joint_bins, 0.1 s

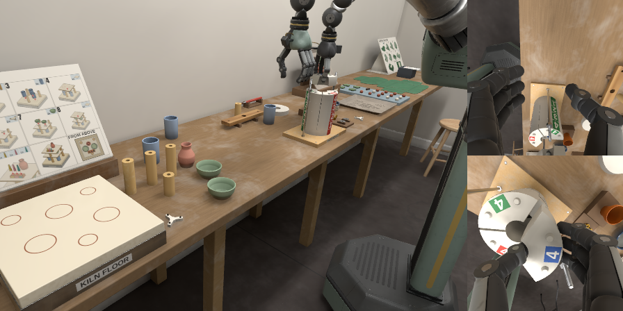R joints 127 16 -125 113 -58 23 -114, 473 -85 243, 1 -5 -100, 44 -90 5, 34, tips 0 -26 144, 23 24 146, 0 26 147, -23 22 146. L joints 134 39 -128 111 -71 27 -39, 501 243 302, 0 1 -100, 97 -25 0, 57, tips 0 38 145, 23 -37 147, 0 -36 147, -23 -37 147. Torso joints 756. Base. Camera 170 1339 536, 40 -81 -44, -89 -46 5

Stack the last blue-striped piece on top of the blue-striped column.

125 130 127 128 130 125 129 39 128 128 128 128 128 128 128 128 128 128 128 128 128 128 128 128 128 128 128 115 128 128 128 128 128 128 128 128 128 128 128 128 128 128 128 128
